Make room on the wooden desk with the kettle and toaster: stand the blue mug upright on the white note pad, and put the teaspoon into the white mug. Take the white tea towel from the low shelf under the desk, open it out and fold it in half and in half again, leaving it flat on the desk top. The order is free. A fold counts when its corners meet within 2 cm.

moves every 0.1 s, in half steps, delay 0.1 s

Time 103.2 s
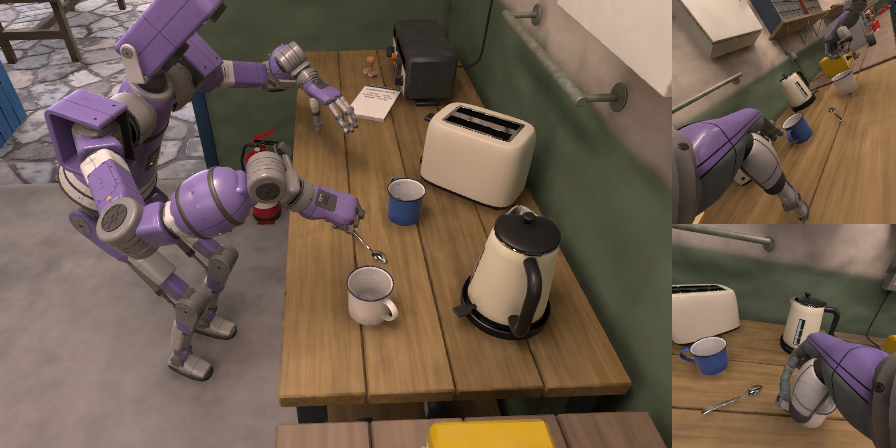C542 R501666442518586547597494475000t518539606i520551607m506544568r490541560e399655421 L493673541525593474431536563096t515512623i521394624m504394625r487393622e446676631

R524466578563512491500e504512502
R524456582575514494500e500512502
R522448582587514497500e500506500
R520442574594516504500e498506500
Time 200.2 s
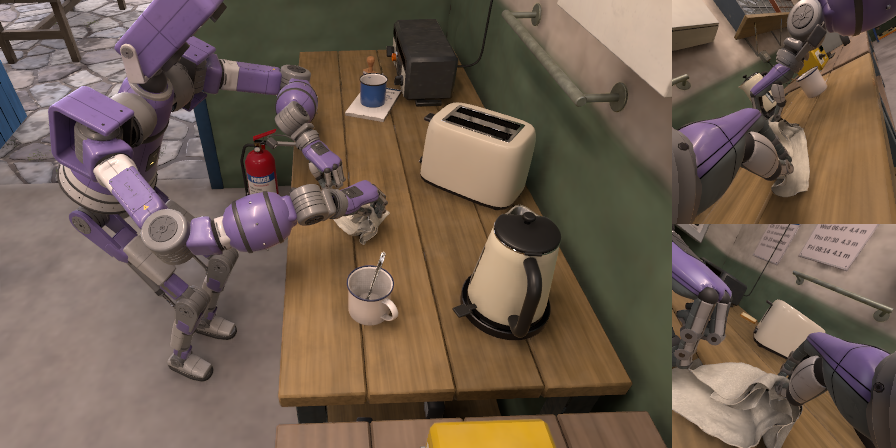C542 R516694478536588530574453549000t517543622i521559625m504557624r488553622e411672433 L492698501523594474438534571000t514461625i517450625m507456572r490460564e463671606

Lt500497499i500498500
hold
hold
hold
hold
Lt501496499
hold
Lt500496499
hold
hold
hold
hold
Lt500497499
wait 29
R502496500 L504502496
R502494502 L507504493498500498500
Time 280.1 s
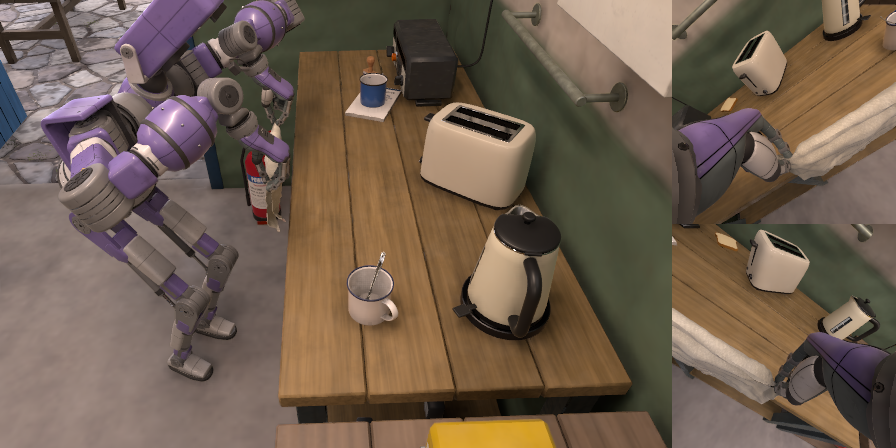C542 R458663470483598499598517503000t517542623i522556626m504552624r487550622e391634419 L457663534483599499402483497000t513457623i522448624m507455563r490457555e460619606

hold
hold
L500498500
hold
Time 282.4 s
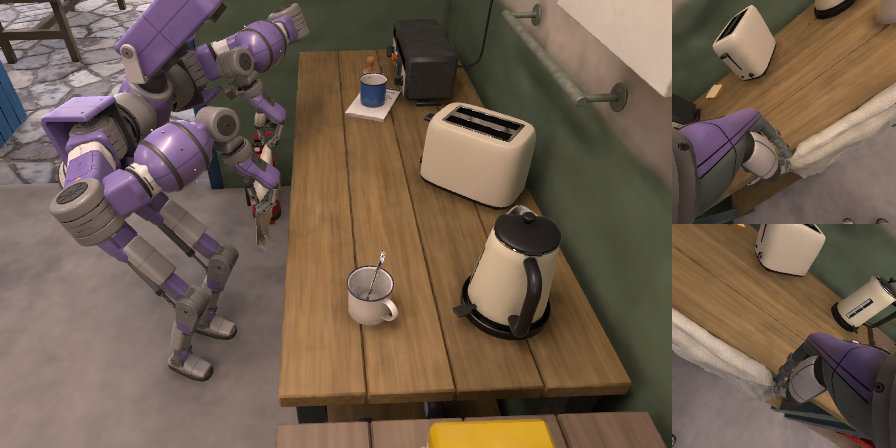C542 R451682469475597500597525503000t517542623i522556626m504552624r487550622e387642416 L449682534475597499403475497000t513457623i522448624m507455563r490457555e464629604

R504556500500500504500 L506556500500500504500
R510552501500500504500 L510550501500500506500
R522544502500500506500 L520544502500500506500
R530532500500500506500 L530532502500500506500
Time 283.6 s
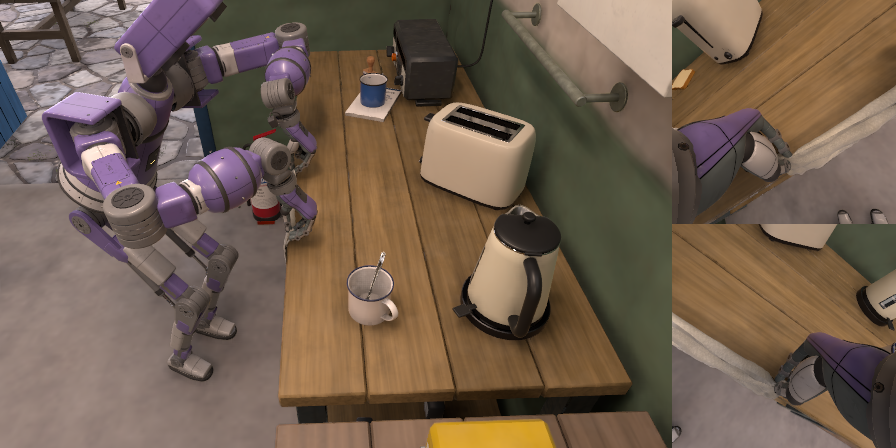C542 R469700470464593499593536503000t517542623i522556626m504552624r487550622e404649424 L467700535463593499407463498000t513457622i522448624m507455563r490457555e465641610

R552504500 L552504502500500504500e500498500
R554502500500500502500 L552504502
R552504500500500504500 L552504500500500504500
R552506502 L552504500
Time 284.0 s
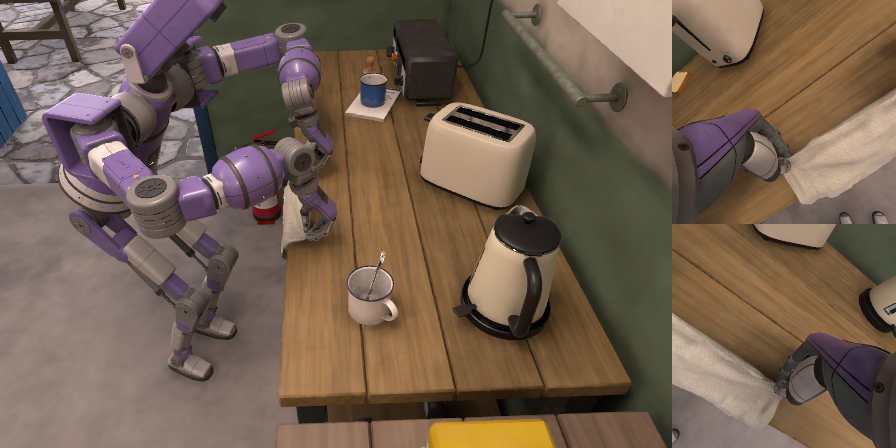C542 R480701470461592499592539503000t517542623i522556626m504552624r487550622e413649430 L478701535461592500408461498000t513457622i522448624m507455563r490457555e465641610

R552506502500500502500 L552504502500500504500
R552504502500500502500 L550506502
R548504502500500502500 L548506502500500502500
R544506502 L544506502
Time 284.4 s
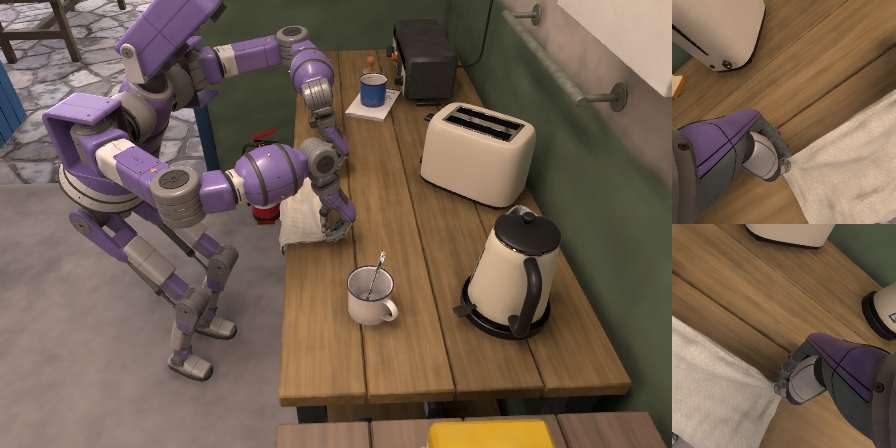C542 R492702471458591500591542503000t517542623i522556626m504552624r487550622e423650441 L490702535458591500409458498000t513457622i522448624m507455563r490457555e466643607

R540506501498500500500 L540504501
R538504501 L538504501e503496490
R538504501 L538506501
R538506501 L538506501
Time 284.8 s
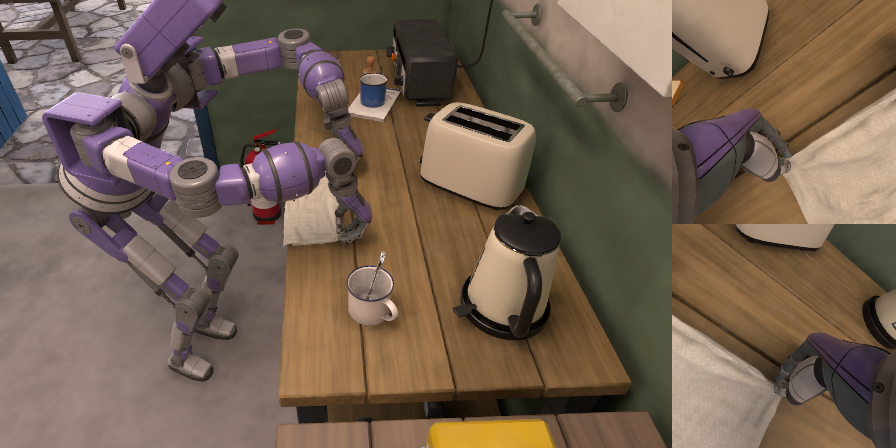C542 R500703471457590499590543503000t517542623i522556626m504552624r487550622e427650447 L498703535457591499410457498000t513457622i522448624m507455563r490457555e467644605

R534506501 L534506501
R530506500 L530504502
R522504502 L520504502
R514502501 L512502499
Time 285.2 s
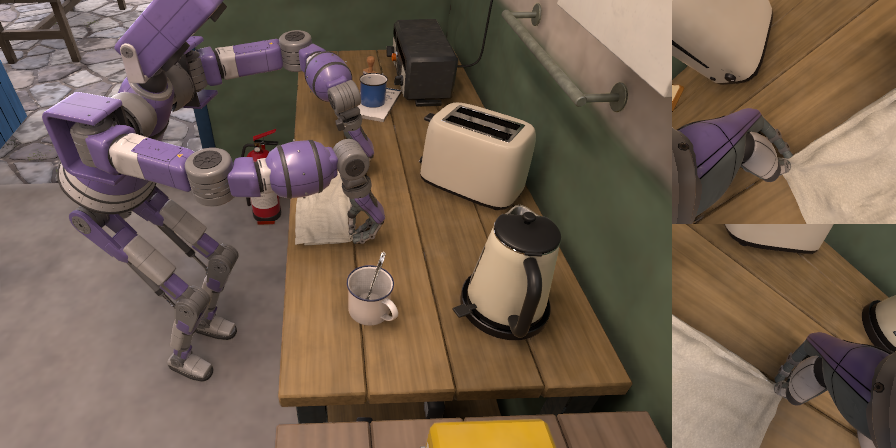C542 R507704471457590499590543503000t517542623i522556626m504552624r487550622e433650458 L506704536458591499409458498000t513457622i522448624m507455563r490457555e468644602

L506500498
hold
hold
R502500500500500496500 L502500502500500498500
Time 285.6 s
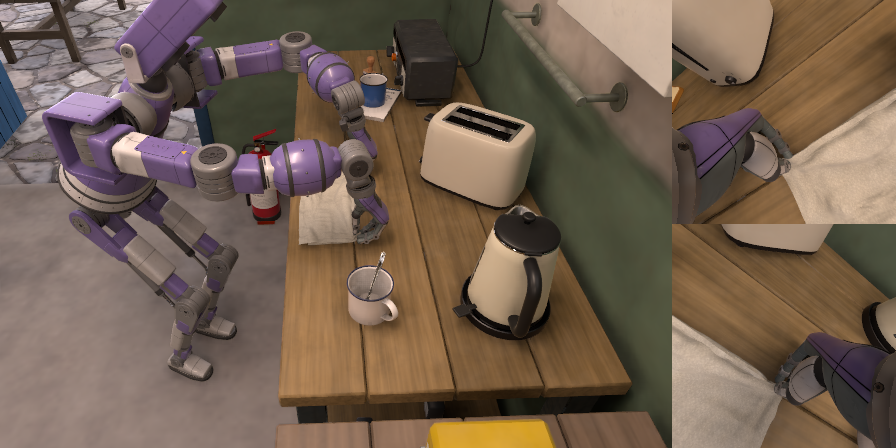C542 R509704471458591499591542503000t517542623i522556626m504552624r487550622e434650459 L507704535458591499409458498000t513457622i522448624m507455563r490457555e468645601

R504500500500500494500t500510496i499491496m500501500r500503500 L504500502498500494500t504490496i497511494m500500502r500501503
R506500500501500490500t498498500i499500499m500506501r500508500 L506500502499500490500t503502500i496500499m500501507r500503506
R508500503501500488500t498490501i499506499m500510501r500509500 L508500503499500486500t503510502i496491501m499500508r500502506
R508500501501500486500t498488502i499506500m500510502r500508499 L508500503501498486500t505512502i497490501r500501506
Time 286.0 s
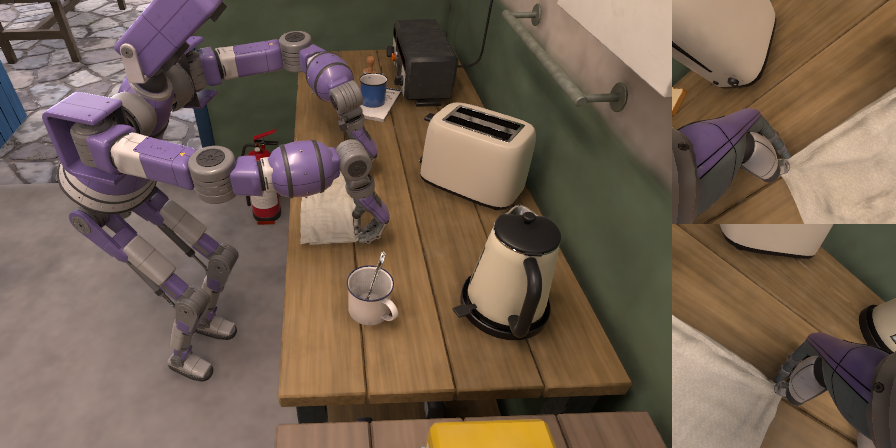C542 R510704471463593499593537503000t516542623i521556625m504555624r487554622e432651456 L508705536463593499407463498000t510459622i518446624m507456567r490459559e467645603

R508500501501500484500t499492502i500504501m500504501r500504500 L508500503501498486500t504509502m500500505r500500506
R508500501499500482500t500493501i500506501m500505501r500508500e484498469 L508500501501500484500t501509501i498492501m500500502
R508498503499502482500t500492500i500508500m500508500r500510501 L510498501499500482500t500508500i499492500m500500502
R508496501501500482500r500509500 L508498501500500480500m500501501
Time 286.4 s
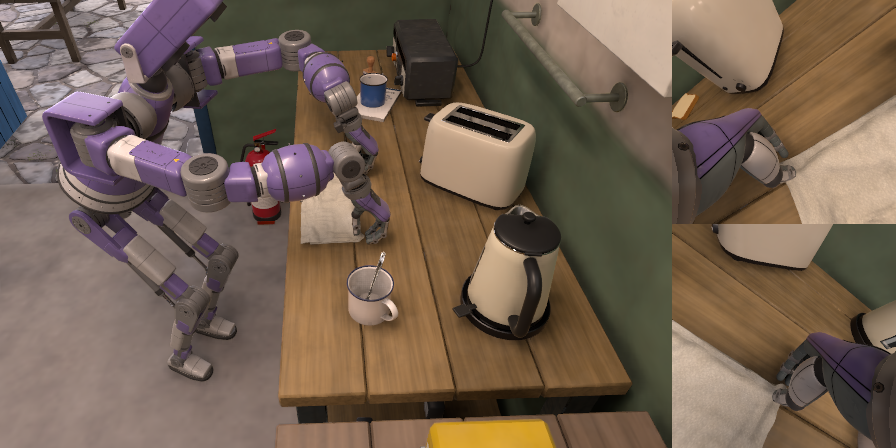C542 R512705471474597499596526502018t515530625i521563626m504563626r487563621e429651450 L510705536473596499404473497010t516471625i515436626m506456573r490459566e467644605

R508498501501500482500 L508498501500500480500m500501501
R508498501502500480500m500501500 L508498499502500480500i500499500
R508498501502500480500 L510498501501500482500e498494506
R510498499502500480500 L510498501501500482500e498494506
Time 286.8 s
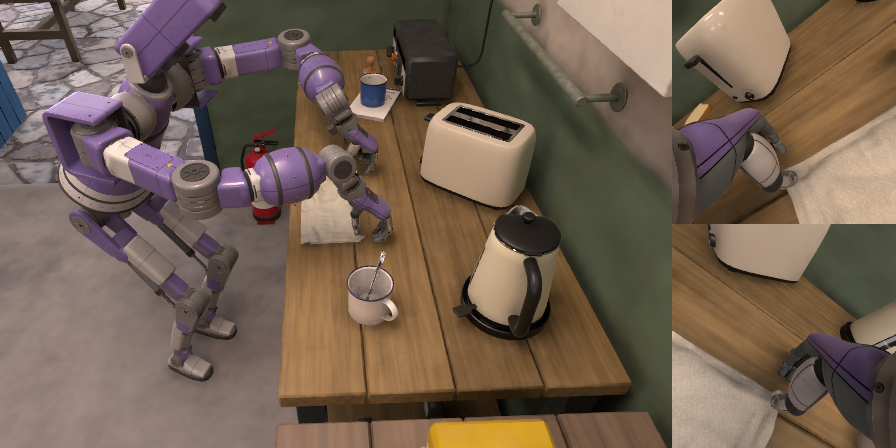C542 R514704472485599500599515502030t515525624i521569626m504570625r487570621e426652446 L512704536485599499401485497017t515476624i515431625m506456574r490459566e466644606

R510498499499500482500 L510498501499500482500e498498506
R510500499499500482500 L510498499499500482500
R510500501501500482500 L510498501501500482500
R508500501501500486500 L508500501501500484500
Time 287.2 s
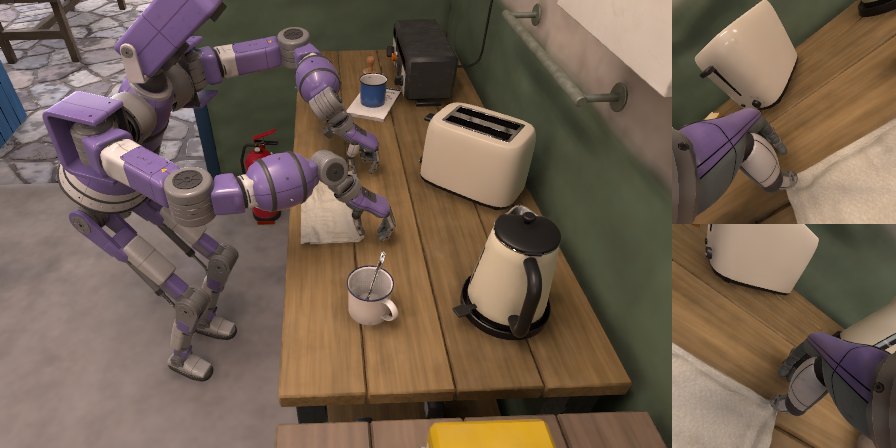C542 R517704472499600500600501503030t515524624i521570626m504569625r487570621e423653442 L515704536498600499400498497017t515476624i515431625m506456574r490459566e466644607

R506498500501500490500 L504500500501500488500
R504498500500500494500 L502500500
hold
R500500500
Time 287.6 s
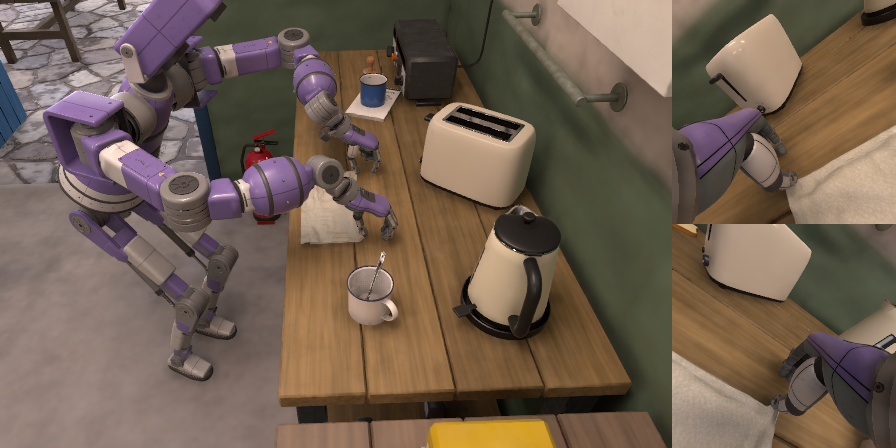C542 R518703472507600500600493502030t515524624i521570626m504569625r487570621e422655440 L516704536507600500400507497017t515476624i515431625m506456574r490459566e466644607

hold
Rt500498500i500502500m500502500r500502500 Lt500503500i500497500
R500498500t500492500i500508500m500508500r500508500 L500498500t500509500i500491500
R500494500t500487500i500513500m500513500r500512500 L500494500t500514500i500486500
R500486500t500483500i500516500m500516500r500514501 L500486500t500517500i500483500
R498482500t500482500i500517500m500518500r500516500 L498482500t500518500i500482500
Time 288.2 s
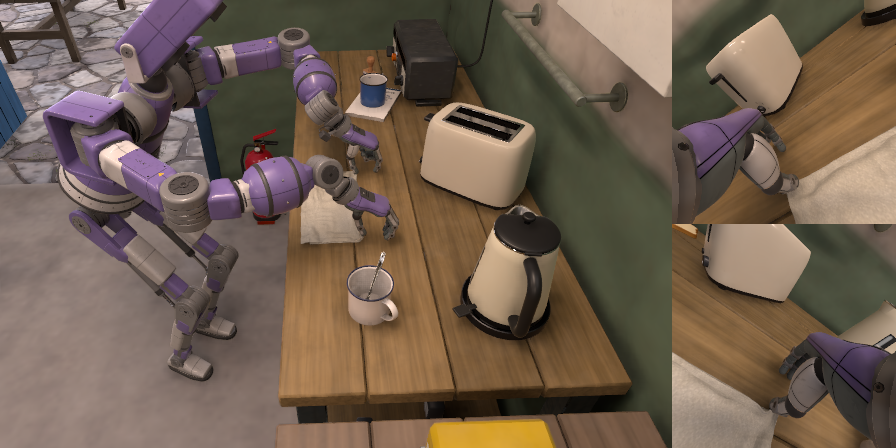C542 R518703472507600500600493502048t515516624i521579626m504579626r487579622e422654440 L516703536507600500400507497032t515486624i515420625m506456574r490459566e466644608

R492484499t500481500i500515500m500518500r500519500 L492484499t500517500i500482500
R484490501t500482499i500517499m500519500r500520499 L484490497t500518499i500486499
R476496502500500502500t500486498i500513498r500512500e485490483 L476496496500500502500i500489498
R470500504m500508499r500507500 L470500496
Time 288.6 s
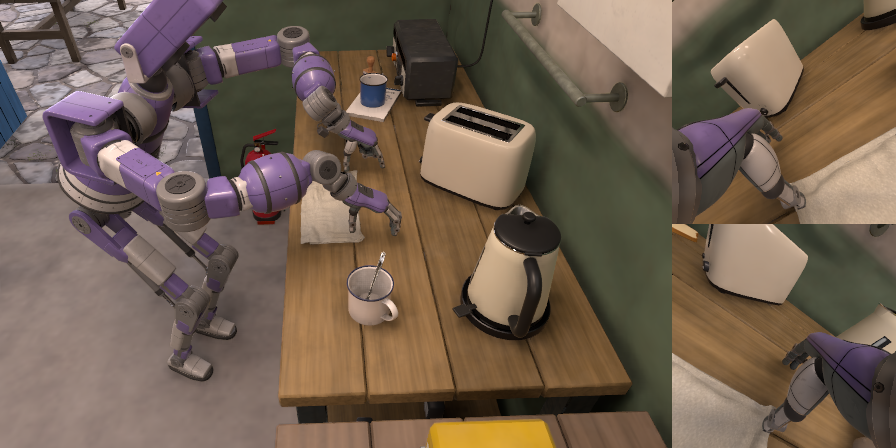C542 R516700472507600500600493502094t515492624i521601625m504602626r487602622e420653438 L514700536507600500400507497065t515508624i515399625m506456574r490459566e466643608

R464502501500500502500r500503500 L466502495500500502500e500494500
R464502501500500502500i500503499e480498478 L466500493500500502500t500501500
R466502501500500504500 L464502495500500504500
R468500503 L466500495
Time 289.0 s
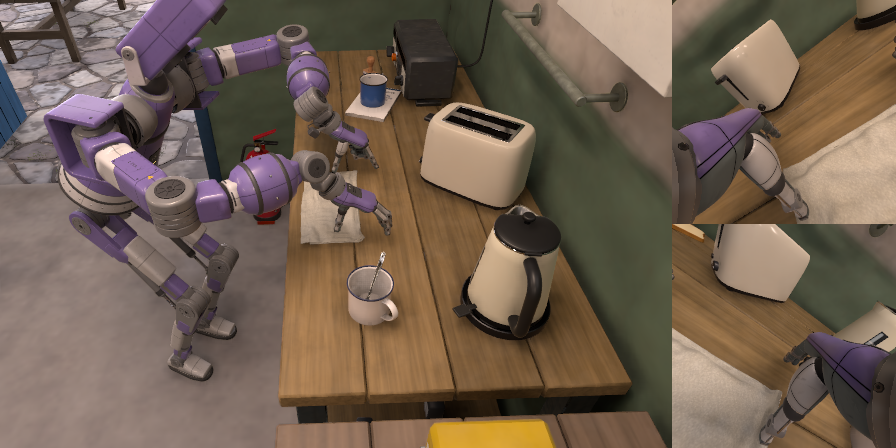C542 R509701472506600500600494502096t515488623i521602626m504606625r487606622e417653434 L508700535505600500400505497071t515512623i515394624m506456574r490459566e465642608

R464508503500500504500 L464508495
R464502501 L466502493500500502500
R464502501500500502500 L464502493500500504500
R466504501500500504500 L464502495
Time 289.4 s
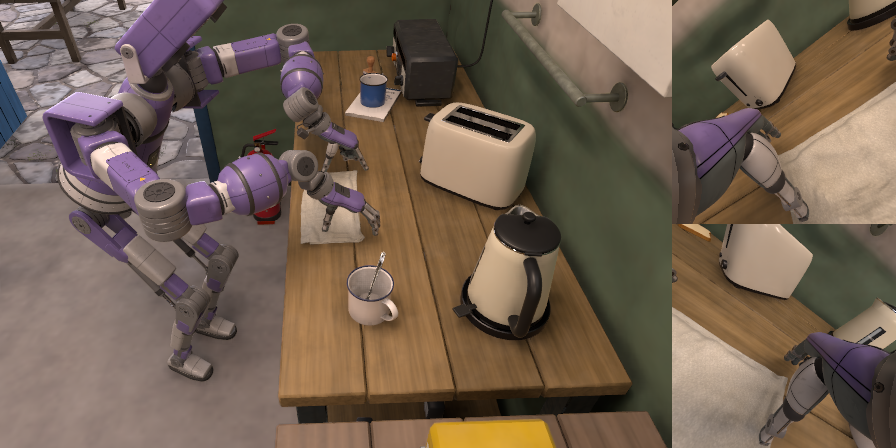C542 R501701473504600500600496502096t515487623i521604625m504607625r487606622e411652429 L500701534504600499400504497072t515512623i515394624m506456574r490459566e465642608

R466504503 L466502495
R466502503 L466502493500500502500
R466502501502500504500 L466502493
R470502502 L468504495502500504500
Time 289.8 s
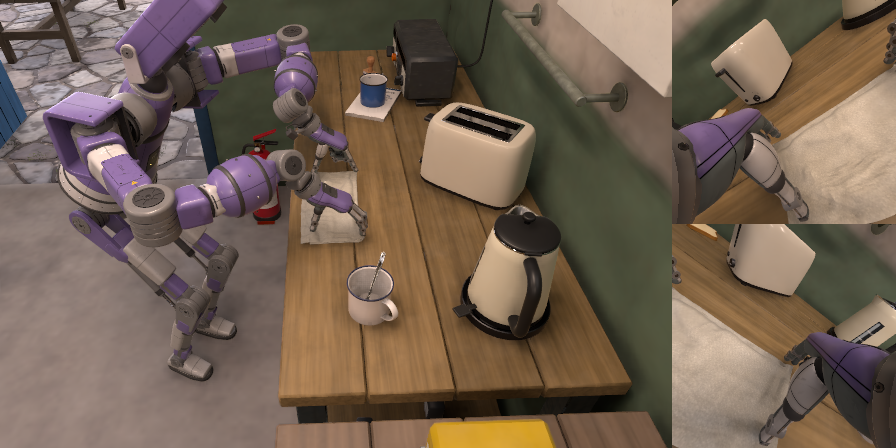C542 R495701473503600500600497502096t515487623i521604625m504607625r487606622e408652427 L493701533502600499400502497072t515512623i515394624m506456574r490459566e466642608

R478504500e491494493 L478506496
R486506501 L486506497
R494506502 L494506500
R498506500 L498506500
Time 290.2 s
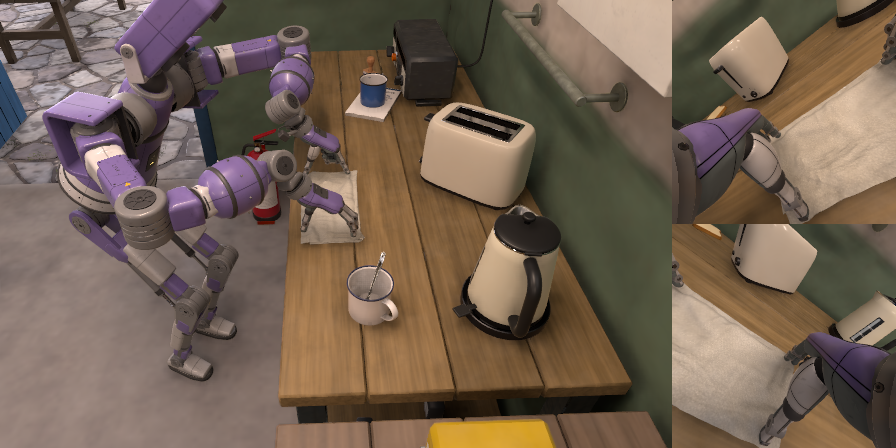C542 R490702474501600500600499502096t515487623i521604625m504607625r487606622e406652425 L488702532501600500400501497072t515512623i515394624m506456574r490459566e466643606

R500506500 L500506500
R500506500 L500506500
R500506500
L502502500
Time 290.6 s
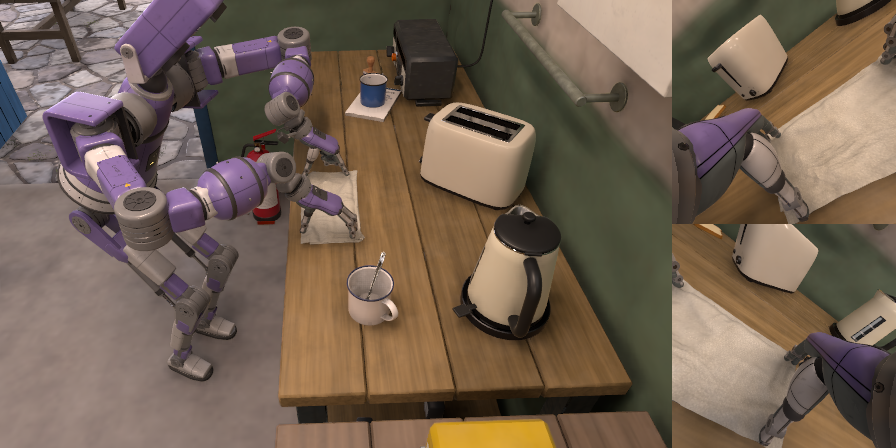C542 R490703473501600500600499502096t515487623i521604625m504607625r487606622e406652425 L488703532501600500400501497072t515512623i515394624m506456574r490459566e466643606

hold
hold
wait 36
R500502500 L500502500
R500510500 L500510500
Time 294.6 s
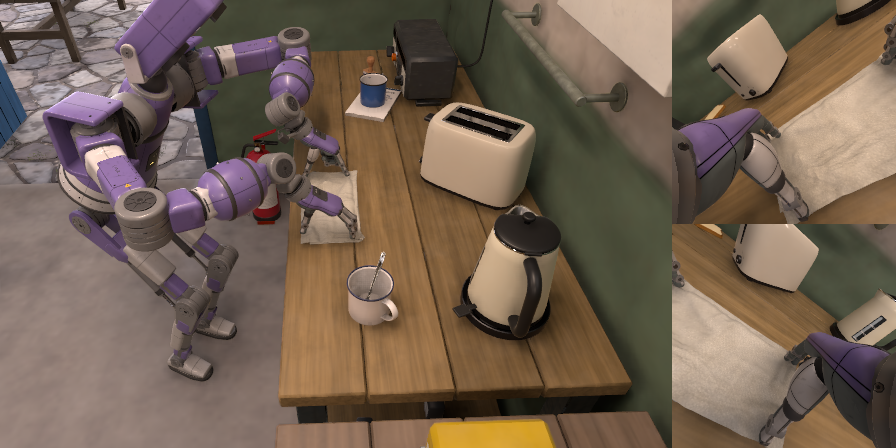C542 R490704474501600500600499502096t515487623i521604625m504607625r487606622e406653425 L488704532501600500400501497072t515512623i515394624m506456574r490459566e466643606

R500516500 L500516500
R500518500 L500518500
R500514500 L500516500
R500510500 L500512500
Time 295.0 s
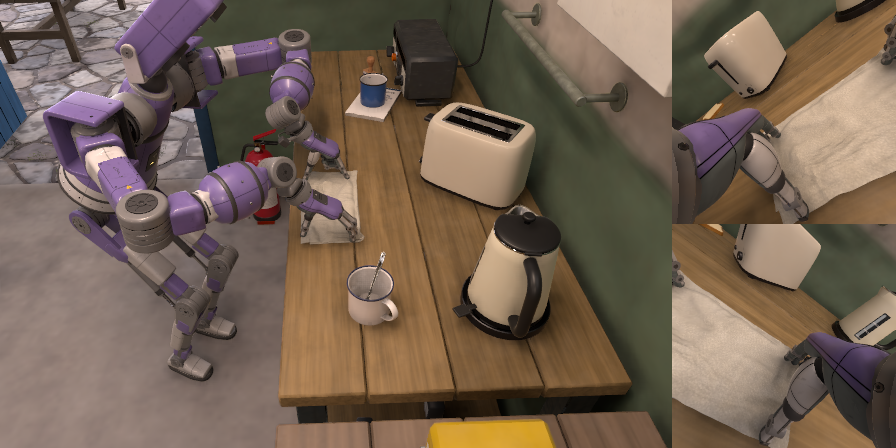C542 R490707474501600500600499502096t515487623i521604625m504607625r487606622e406654425 L488707532501600500400501497072t515512623i515394624m506456574r490459566e466645606

R500510500 L500508500
Rm500500501
Rt501503501i500499500m500497501r500498500 Lt500497501i500501501
R502508498 L502508502500502500500t500493502i500506502m500500499r500500499
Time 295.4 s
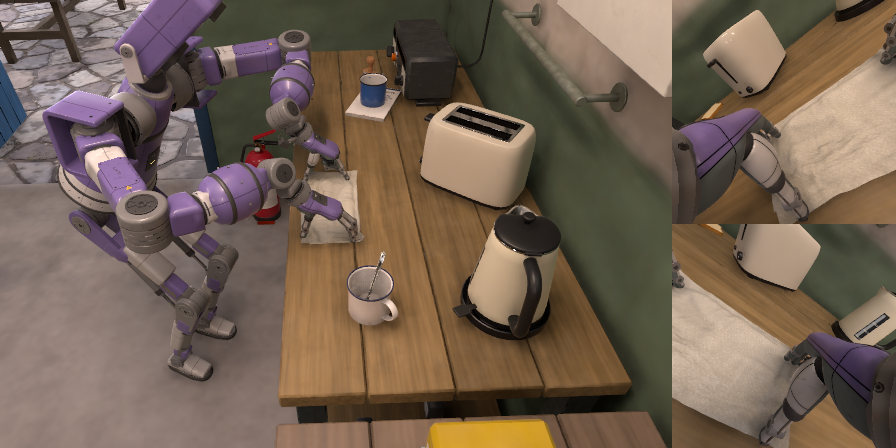C542 R490707474502600500600498502096t515487623i521604625m504606625r487606622e406655425 L488707532501600500400501497072t515512623i515394624m506456574r490459566e466646606

R504510498t501505502i500499501m500496501r500497500 L504508502500504500500t500487503i500511503m500500497r500500497
R506510498500498504500t500506502m500495501 L506506504500504500500t501479504i501519504
Rt500506502i500500499r500497500 L506508504500504500500t501477503i501521504m500500497r500500497
R506510500t500509502m500499500r500496500 L506510502500504500500t501482502i501516503m500500497r500500497
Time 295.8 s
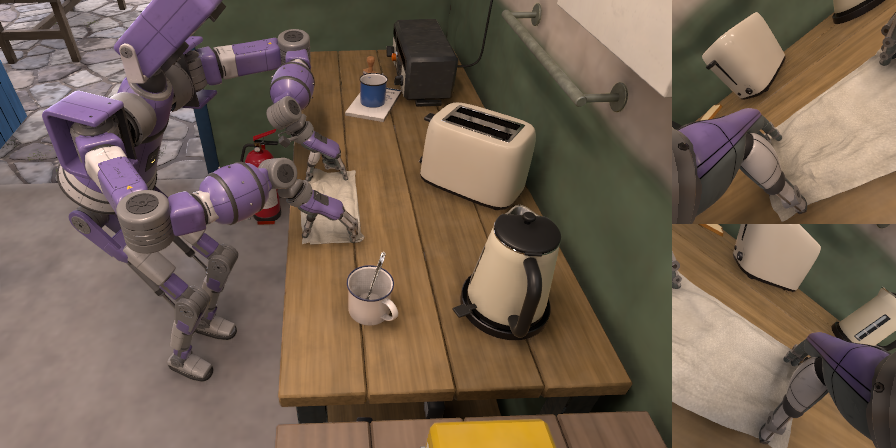C542 R491707473502600500600498503096t515490624i521602625m504603625r487603622e406655425 L489707532501600499400501499058t515503625i515404626m506456571r490459564e466645607

R506510500500500502500t500517503i500494502m500496501r500495500 L504510502502506500500t500486501i500511502m500500497
R506510498t500526503i500489503m500493501 L506510502t500492500i500507501m500500497r500500497
R506510498t501525502i500489503m500493501r500497500 L506510504502504502500i501505500m500500497r500499497
Lm500500497
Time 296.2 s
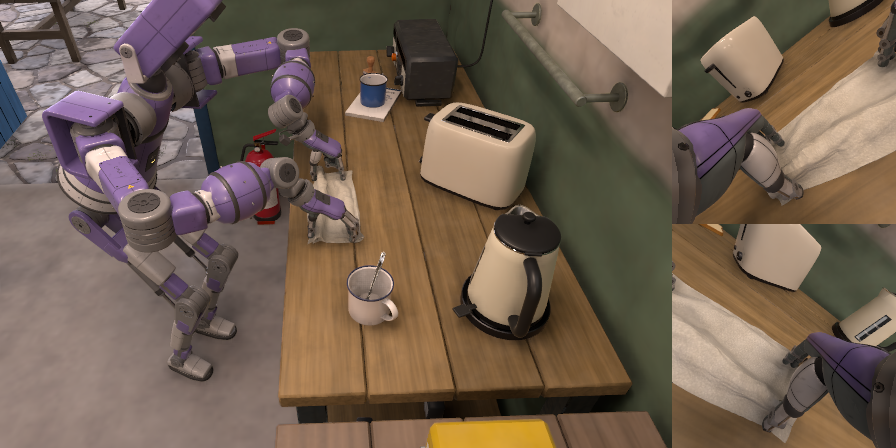C542 R491706473501600500600499503080t515502626i521595627m504599626r487598622e407654426 L490706533501600500400501502042t515492626i515413628m506456568r490459560e466645608

R502512500i500495501m500497500r500498500 Lt500498500i501502500m500500497r500499497
Rt501508500i500497500m500498500r500498500 Lt499502499i500499499m500500497
Rt501503499i500499499r500498500 Lt499505499i500496499m500499498r500499498
Rt500499499i500502499m500500499r500498500 Lt499506499i500495499m500499500r500499500
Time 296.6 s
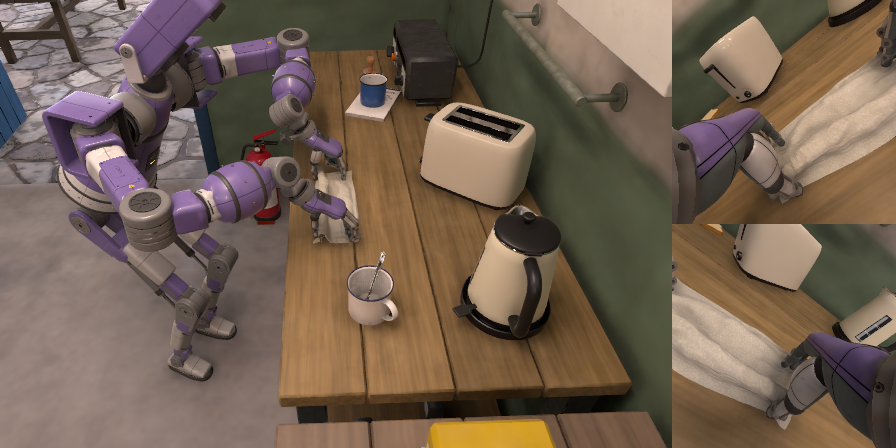C542 R492706474501600500600499503065t515512627i521590628m504594626r487595622e407654426 L490706533501600500400501503042t516491626i516413627m506456564r490458557e465645609

Rt500496499i500503499m500501500r500498500 Lt499504499i500497499m500500502r500500502
Ri500502499m500499500r500496500 Lt499503499i499498499m500500504r500501503
Rr500496500 Lt499503499m500501504r500501504
Rt500496499 Lt499502500m500500504r500501503
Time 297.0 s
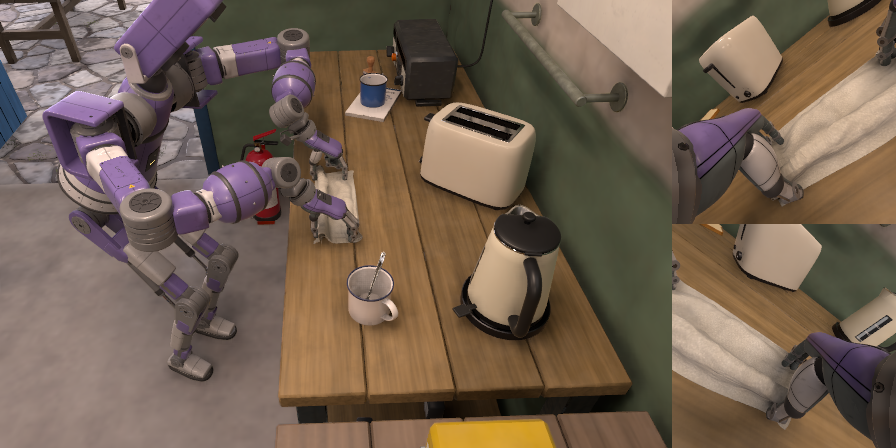C542 R492706474501600500600499503068t515510626i521592627m504594625r487592622e407654426 L490706533501600500400501503046t516494625i515409626m506456566r490458559e465645609

R498510500t500493499i500503499m500501500r500501500 L498506500t499504500i500497500r500501503
R496508500t500485499i500508499m500507500r500508500 Lt499511500i500491499m500500504r500501503
Rt500482499i500512498m500511500r500514500 L498504502t500516499i501487498m500500505r500501504
Rt500483498i500508499m500511500r500511500 L498504502500500500500t500515498i501488498r500500504
